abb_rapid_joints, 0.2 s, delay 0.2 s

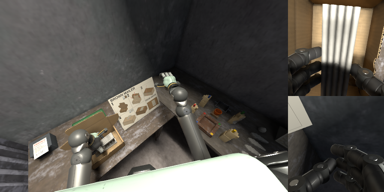R joints 2 11 -6 128 4 -54 9, 637 -237 384, 97 0 -25, 25 0 97, 0, tips 0 -8 145, 23 2 146, 0 7 147, -23 2 146. L joints -22 0 -2 134 13 -102 19, 352 231 125, 16 -6 -98, -86 -49 -12, 38, tips 0 29 144, 23 -28 146, 0 -28 146, -23 -28 146. Torso joints 920. Base. Camera 129 -13 794, 65 -11 -75, -17 -99 0
T_ROB_R: MoveAbsJ [2.2,11.1,-5.9,127.6,4.1,-53.6,9.1], vmax, fine, tool0;
T_ROB_R: g_MoveTo 0.0;
T_ROB_R: Set_thumb [0.0,-8.0,144.6];
T_ROB_R: Set_index [23.0,2.1,145.7];
T_ROB_R: Set_middle [0.0,6.6,147.2];
T_ROB_R: Set_ring [-23.0,2.1,145.7];
T_ROB_L: MoveAbsJ [-22.1,0.4,-1.7,133.8,12.6,-102.4,19.0], vmax, fine, tool0;
T_ROB_L: g_MoveTo 38.5;
T_ROB_L: Set_thumb [0.0,28.6,144.3];
T_ROB_L: Set_index [23.0,-27.6,146.5];
T_ROB_L: Set_middle [0.0,-27.6,146.4];
T_ROB_L: Set_ring [-23.0,-27.6,146.4];
Set_torso [920.1];
Set_base [0.0,0.0,0.0];

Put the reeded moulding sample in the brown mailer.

T_ROB_R: MoveAbsJ [2.1,11.1,-5.8,127.6,4.0,-53.6,9.1], vmax, fine, tool0;
T_ROB_R: Set_thumb [0.0,-5.4,143.7];
T_ROB_R: Set_index [23.0,2.3,145.6];
T_ROB_R: Set_middle [0.0,3.0,145.6];
T_ROB_R: Set_ring [-23.0,2.3,145.6];
T_ROB_L: MoveAbsJ [-18.3,3.1,-4.0,121.8,11.3,-101.1,22.7], vmax, fine, tool0;
T_ROB_L: g_MoveTo 24.1;
T_ROB_L: Set_thumb [0.0,9.7,138.9];
T_ROB_L: Set_index [23.0,-17.0,144.1];
T_ROB_L: Set_middle [0.0,-17.0,144.1];
T_ROB_L: Set_ring [-23.0,-17.0,144.1];
Set_base [0.1,-0.1,0.0];
